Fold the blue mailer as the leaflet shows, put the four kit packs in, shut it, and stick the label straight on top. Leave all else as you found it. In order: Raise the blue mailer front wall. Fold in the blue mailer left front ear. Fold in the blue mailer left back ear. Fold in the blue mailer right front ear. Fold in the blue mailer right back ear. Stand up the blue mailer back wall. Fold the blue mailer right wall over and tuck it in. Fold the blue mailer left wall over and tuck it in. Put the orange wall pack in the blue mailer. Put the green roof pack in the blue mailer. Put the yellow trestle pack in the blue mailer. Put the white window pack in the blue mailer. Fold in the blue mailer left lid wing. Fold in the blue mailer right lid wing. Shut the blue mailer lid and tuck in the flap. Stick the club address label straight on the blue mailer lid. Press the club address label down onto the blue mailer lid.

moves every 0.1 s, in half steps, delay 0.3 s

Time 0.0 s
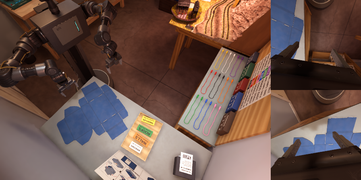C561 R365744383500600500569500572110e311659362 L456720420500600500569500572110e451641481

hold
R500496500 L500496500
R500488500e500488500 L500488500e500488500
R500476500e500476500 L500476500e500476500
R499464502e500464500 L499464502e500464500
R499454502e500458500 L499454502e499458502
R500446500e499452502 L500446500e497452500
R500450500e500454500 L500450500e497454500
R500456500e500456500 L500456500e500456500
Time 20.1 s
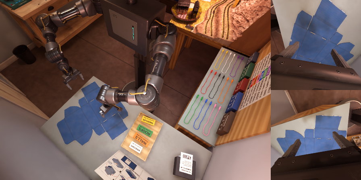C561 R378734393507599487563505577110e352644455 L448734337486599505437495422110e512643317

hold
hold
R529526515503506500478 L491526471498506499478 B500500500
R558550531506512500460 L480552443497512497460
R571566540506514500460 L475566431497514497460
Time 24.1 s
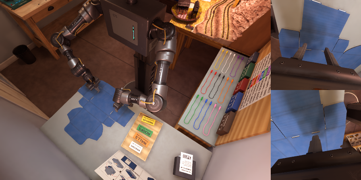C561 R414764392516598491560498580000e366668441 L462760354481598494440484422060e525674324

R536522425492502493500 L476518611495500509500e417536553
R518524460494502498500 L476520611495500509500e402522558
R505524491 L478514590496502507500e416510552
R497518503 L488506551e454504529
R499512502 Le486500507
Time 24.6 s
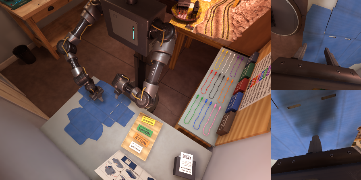C561 R424767369522596484560499580000e379670427 L459763383473596491441476422060e511685334

R501512498 L501500498
R503512497
R501516498
R501518498
hold
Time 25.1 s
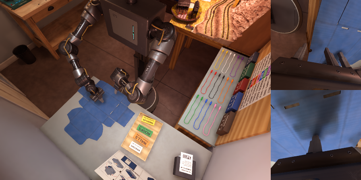C561 R424770370521596483561500580000e381673427 L457764392471595490441474423060e499686341

R501520498
hold
hold
hold
hold
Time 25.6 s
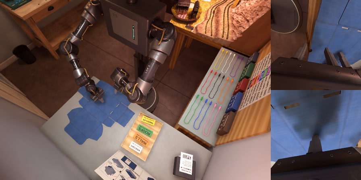C561 R424770370521596483561501580000e381673427 L457764392471595490441474423060e499686341

L498502493
L497502492
hold
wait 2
L494522495
L489540491
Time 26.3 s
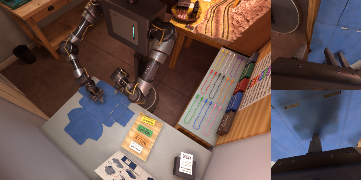C561 R424770370521596483561501580000e381673427 L457764392471595490441474423060e500686341

L492536488499498502500
L494520489497498503500
L492508485497500503500
L489502482497500503500
L489496482499500504500
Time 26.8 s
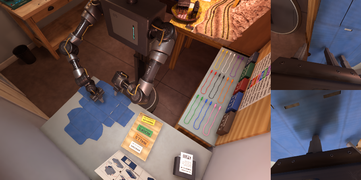C561 R424770370521596483561500580000e381673427 L455770390470595489442473423060e503689341

L490494487499502507500
L491486489501502508500
L489480488499502510500
L486472485501502511500e511480478
L483468483501502511500
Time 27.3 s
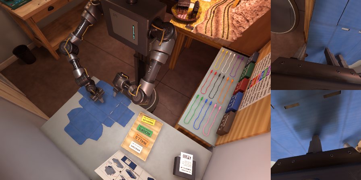C561 R424770369521596483561501579000e381673427 L454770388466593488442470424062e505688340

L477462475502502513500
R503520503 L472460471502502513500
L465462464500502513500
L461466459500502513500
L465468452501502511500e521466473
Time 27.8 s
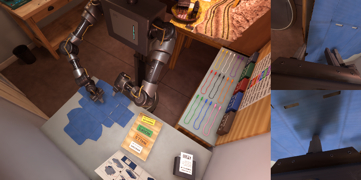C561 R423770369521596482561501579000e381673427 L452762386459591491443466425063e508684335

L469470450e515464473
L472484450503500503500e509470481
L468498451
L466512450501500498500
L464522450503500497500
